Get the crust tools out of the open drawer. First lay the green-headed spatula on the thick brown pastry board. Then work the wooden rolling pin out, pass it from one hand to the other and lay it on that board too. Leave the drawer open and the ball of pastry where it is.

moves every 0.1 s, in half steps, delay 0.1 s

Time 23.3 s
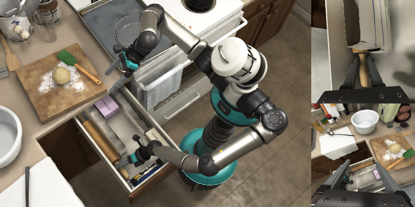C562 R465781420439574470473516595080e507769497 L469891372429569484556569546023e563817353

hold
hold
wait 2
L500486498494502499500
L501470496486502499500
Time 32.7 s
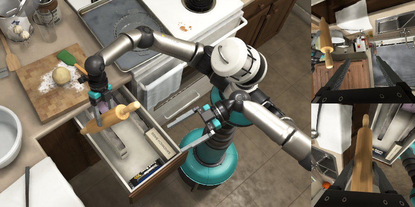C562 R463795388511589456561529574057e496765464 L524754354416532457545499411080e626738336

R473498543514480526500
R470502546515480524500
R468502546515480524500
R466502545516478527500
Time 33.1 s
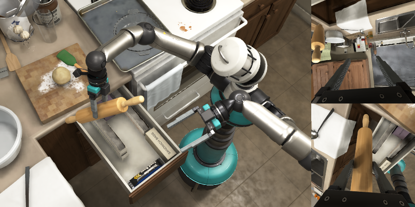C562 R457796398498594467542530586057e497762467 L524754354416532457546499411080e626738336

R462504546516478527500
R457506549514480526500
R455510551514480526500e504502526
R450512552514480526500e502502523
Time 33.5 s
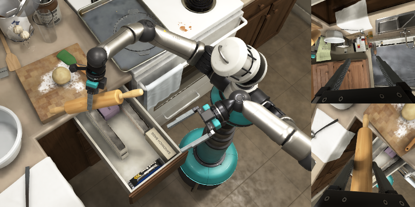C562 R447798408483596477521527594057e497763471 L524754354416532457546499411080e626738336

R446514551515480524500e503506521
R442518552517480525500
R436522552516480527500
R433526554514478526500
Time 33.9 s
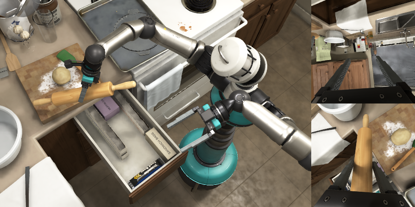C562 R437802418469594483503519598057e498765477 L524754354416532457546499411080e626738336

R431528553514480526500
R432534549514482526500
R437542540513484522500
R445552530510486517500
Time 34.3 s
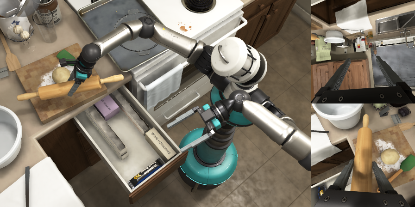C562 R419811430451586487483505598057e498771482 L524754354416532457546499411080e626738336

R458556519505492512500
R469556509502496507500e493516494
R477554501e493512488
R484548496e491512485
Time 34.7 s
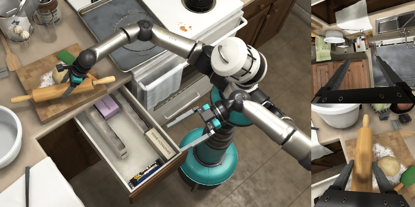C562 R410824434446583487476500597057e497776482 L524754354416532457546499411080e626738336

R491538496500500500500
R494520499
R498506500
R502500500500500500500
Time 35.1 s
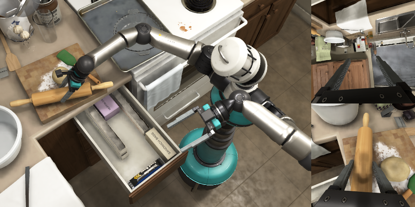C562 R408831433446583487476499597057e496779480 L524754354416532457546499411080e626738336

hold
R502498500
R502500500
R502504500
R502508500
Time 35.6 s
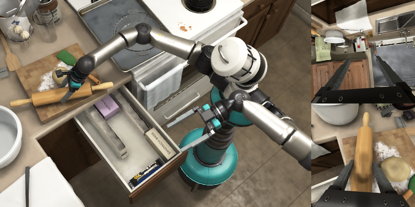C562 R408831433445583487476500597057e496779480 L524754354416532457546499411080e626738336

R500510500
R500512500
R500500500500500500500
hold
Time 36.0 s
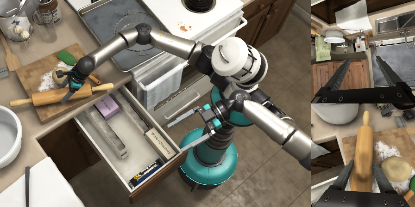C562 R408832433445583487476500597057e496779480 L524754354416532457546499411080e626738336

hold
hold
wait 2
R500500500500500500515
R500502500500500498500
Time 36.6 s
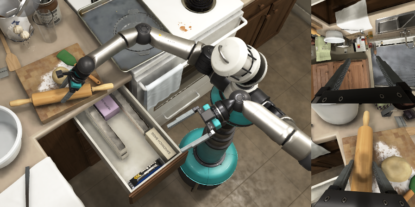C562 R408832433445583487476500597057e496780480 L524754354416532457546499411080e626738336

hold
R502500500
hold
R503488503
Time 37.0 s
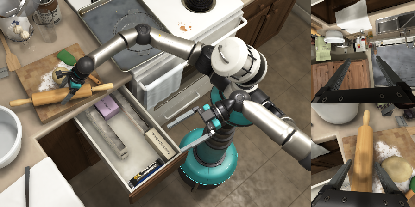C562 R408832433446583487476500597072e496779480 L524754354416532457546499411080e626738336

R510470502
R518454502
R524444504
R529438507
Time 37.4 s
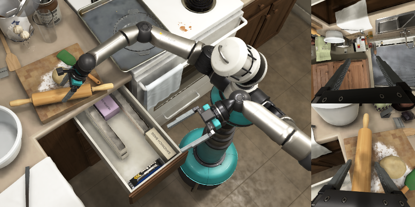C562 R410826434446583487476500597072e497778482 L524754354416532457546499411080e626738336

R537436507500500500508
R550434508
R564434510
R571438511
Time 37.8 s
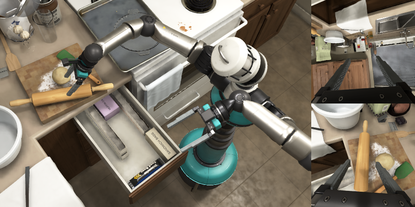C562 R417814435445583487476500597080e500775489 L524754354416532457546499411080e626738336

R572440509
R562452509e517488523
R544466507e513490515
R524482502
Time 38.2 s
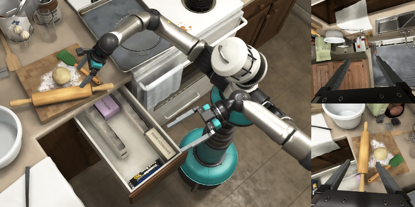C562 R434799438445582487476499597080e504774496 L524754354416532457546499411080e626738336

R510494500
hold
hold
hold
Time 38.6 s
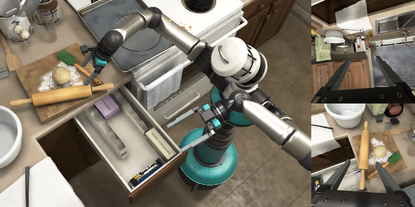C562 R437797438445583487476499597080e505773497 L524754354416532457546499411080e626738336

hold
hold
hold
hold
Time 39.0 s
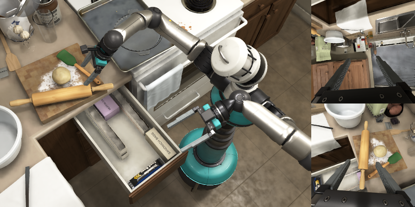C562 R437797438446583487476499597080e505773497 L524754354416532457546499411080e626738336

hold
hold
hold
hold
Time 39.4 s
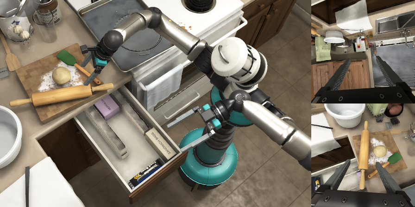C562 R437797438446583487476499597080e505773497 L524754354416532457546499411080e626738336

done
